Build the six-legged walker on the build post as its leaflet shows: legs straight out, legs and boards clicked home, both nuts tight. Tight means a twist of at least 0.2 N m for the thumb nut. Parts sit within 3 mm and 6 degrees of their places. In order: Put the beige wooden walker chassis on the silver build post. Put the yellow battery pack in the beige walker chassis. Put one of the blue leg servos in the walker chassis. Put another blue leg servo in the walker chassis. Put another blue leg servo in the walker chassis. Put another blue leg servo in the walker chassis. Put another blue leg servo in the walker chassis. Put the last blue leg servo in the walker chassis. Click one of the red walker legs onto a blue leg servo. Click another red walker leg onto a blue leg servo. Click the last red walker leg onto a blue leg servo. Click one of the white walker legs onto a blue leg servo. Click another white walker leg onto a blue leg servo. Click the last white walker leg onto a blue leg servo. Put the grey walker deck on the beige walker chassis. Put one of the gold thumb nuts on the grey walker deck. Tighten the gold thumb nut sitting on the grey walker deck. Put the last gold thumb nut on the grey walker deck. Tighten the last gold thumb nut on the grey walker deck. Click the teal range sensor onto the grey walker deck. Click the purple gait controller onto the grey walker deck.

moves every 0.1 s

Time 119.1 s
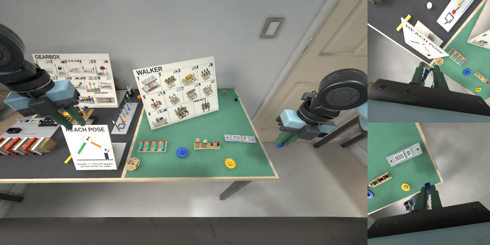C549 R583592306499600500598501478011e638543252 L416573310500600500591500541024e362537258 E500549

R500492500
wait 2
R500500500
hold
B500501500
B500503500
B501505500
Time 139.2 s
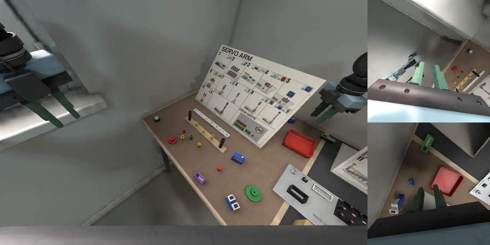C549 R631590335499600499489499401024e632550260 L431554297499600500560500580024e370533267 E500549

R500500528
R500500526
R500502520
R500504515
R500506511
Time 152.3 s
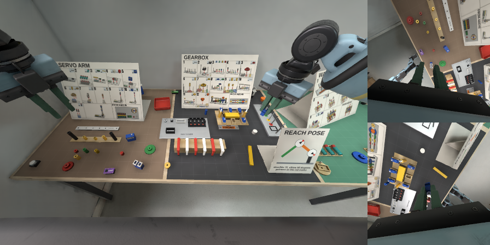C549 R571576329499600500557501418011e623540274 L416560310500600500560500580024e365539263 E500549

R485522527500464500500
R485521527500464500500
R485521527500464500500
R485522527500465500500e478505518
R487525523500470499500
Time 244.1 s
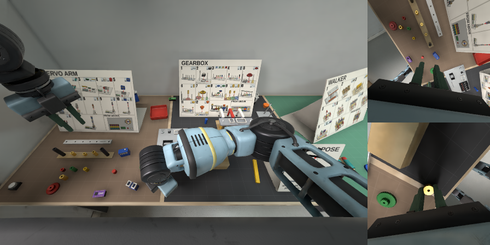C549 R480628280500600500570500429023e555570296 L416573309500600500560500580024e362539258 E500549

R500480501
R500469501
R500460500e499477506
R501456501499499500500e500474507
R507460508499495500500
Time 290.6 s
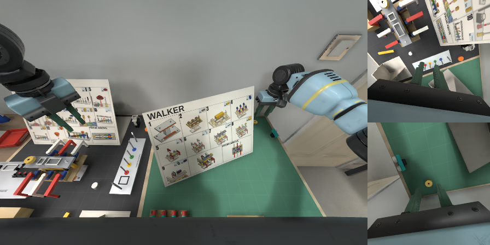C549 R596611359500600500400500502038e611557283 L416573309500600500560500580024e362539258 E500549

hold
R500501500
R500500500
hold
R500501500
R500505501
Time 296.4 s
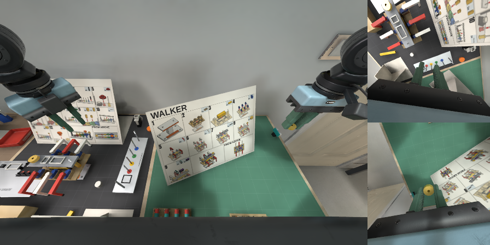C549 R581574309499600500400499501025e634544259 L416574309500600500560500580024e362539258 E500549

B492516499
B490519499
B489522499
B488525500
B487527499
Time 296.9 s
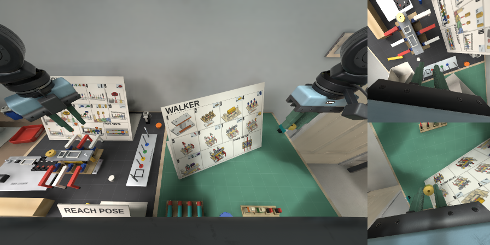C549 R581574309499600500400499501025e635544260 L416574309500600500560500580024e364540259 E500549

B485529499
B484531499
B484533499
B483535499
B482536499
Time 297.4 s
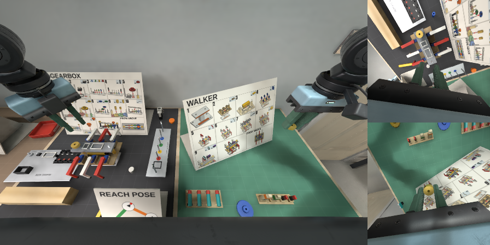C549 R581574309499600500400499501025e636544260 L416574309500600500560500580024e364539259 E500549

B482537499
B481538499
B481538499
B481538499
B481538499
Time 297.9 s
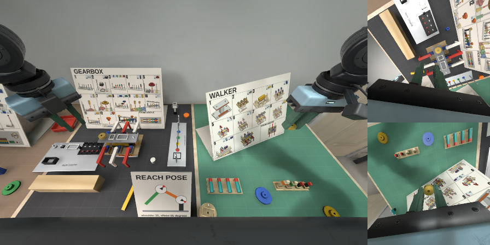C549 R581574309499600500400499501025e636544260 L416574309500600500560500580024e365540259 E500549

B481538499
B482537499
B482536499
B483535499
B483534499
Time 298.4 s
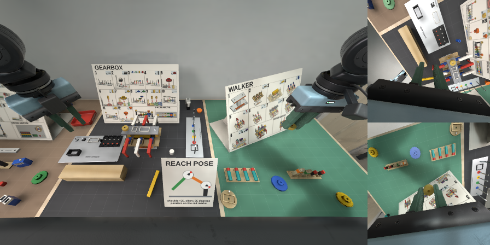C549 R581574309499600500400499501025e634544259 L416574309500600500560500580024e362540258 E500549

B484532499
B485529499
B487527500
B488525500
B489522499
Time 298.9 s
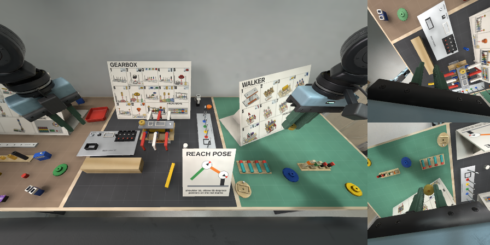C549 R581574309499600500400499501025e634544259 L416574309500600500560500580024e362540258 E500549

B490519499
B492517500
B493514500
B495510499
B497507499
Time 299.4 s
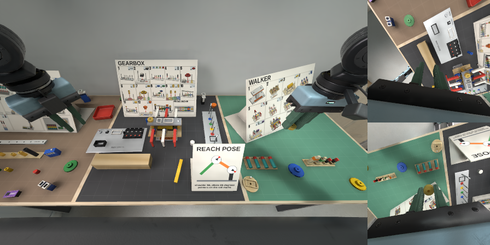C549 R581574309499600500400499501025e634544259 L416574309500600500560500580024e363540258 E500549

hold
hold
hold
hold
hold
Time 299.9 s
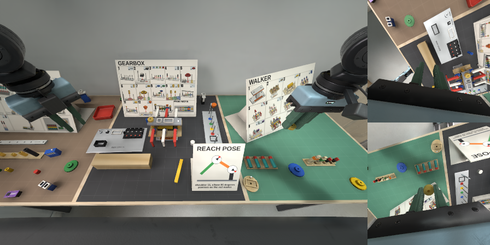C549 R581574309499600500400499501025e634544259 L416574309500600500560500580024e362540258 E500549

hold
R496501501500495500500
R492502502500488500500
R485503505500480500500e493499512
R478504508500472500500e489494517
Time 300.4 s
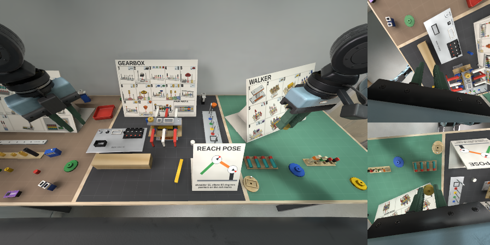C549 R576575311499600500402499478025e632544262 L416573309500600500560500580024e362539258 E500549

R473505510500466500500e486498521
R472506510500464500500e485497521
R472508510500463500500e483494521
R472505511500463500500
R472506510500464500500
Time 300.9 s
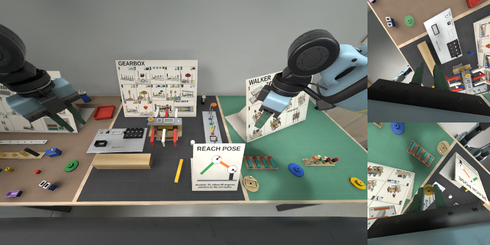C549 R560578317500600499440499420025e623543274 L416574309500600500560500580024e362540258 E500549

R472507510501464500500
R472506510501463500500
R472506510500463499500
R472506510500463499500e478500518
R471506510500463500500e477499517
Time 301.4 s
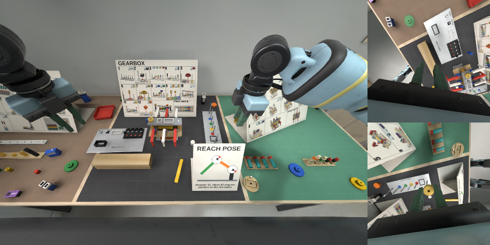C549 R545582322501600499506499400025e611544285 L416574309500600500560500580024e362539258 E500549

R472506510500463500500e478501515
R472507510500463500500
R472507510501463500500
R471506511501463500500
R471506511500463500500
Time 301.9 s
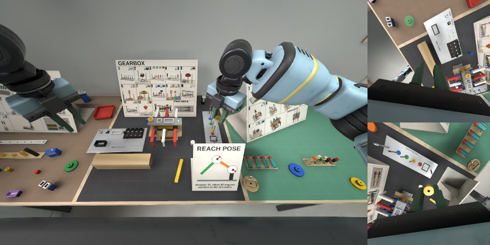C549 R529585328501600500570499428025e597546293 L416574309500600500560500580024e362540258 E500549

R472506510500463500500
R472506510501464500500
R472506510501464500500e475498509
R472506510500463500500e474497508
R472505510500463500500e473499507
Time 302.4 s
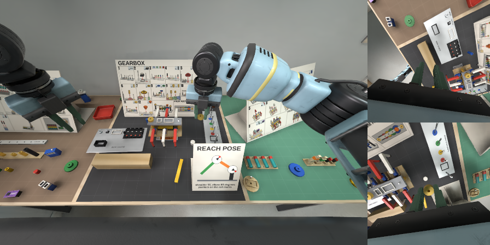C549 R513589333501600501600500491025e583546298 L416573309500600500560500580024e362540258 E500549

R471506510500463500500e474500505
R472507510500463500500
R472506510500463501500
R472507510500463501500
R475507509501467500500
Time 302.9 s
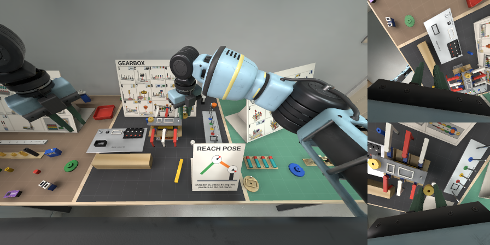C549 R498592339499600500582501557025e566546301 L416574309500600500560500580024e362539258 E500549

R478508508501472500500
R485507505500480500500
R492506503500489500500
R497503501501495500500
hold
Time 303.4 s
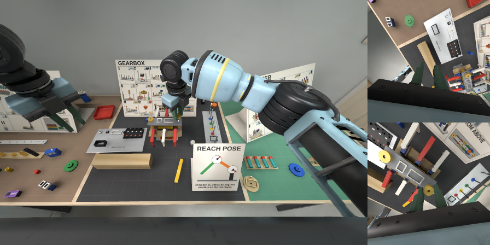C549 R492595341499600501564500577025e558547301 L416574309500600500560500580024e362539258 E500549

hold
hold
R500502500499501500500
R501505500
R501508500499501500500
R501510500
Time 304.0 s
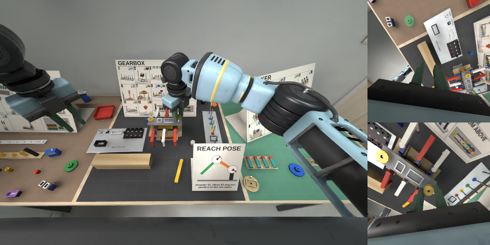C549 R492597341499600500565501576025e558548301 L416574309500600500560500580024e362539258 E500549

R500509499500501500500
R500506500
R500503500
hold
hold
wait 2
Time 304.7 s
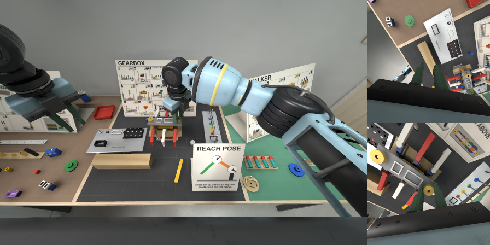C549 R492600341499600500566500575025e558550301 L416574309500600500560500580024e362540258 E500549

R500501500500512500500e501498500
R500501500500534501500
R500501500500549501500
R500501500499553500500e500501499
R500501500499554500500
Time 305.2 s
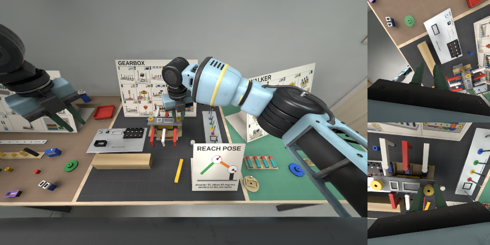C549 R492600341499600500595501531025e559550301 L416573309500600500560500580024e362539258 E500549

R500501500500554501500
R500501500500553501500
R500501500500553501500
R500500500500554501500e500502500
R500500500500554501500
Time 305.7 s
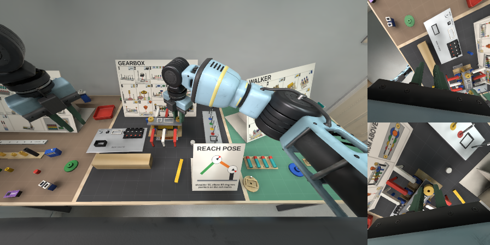C549 R492600341499600500576501435025e558552301 L416574309500600500560500580024e362539258 E500549

R500500500500553501500
R500500500500553501500e500503500
R500501500500554501500
R500501500500554501500
R500501500500553501500e499503500
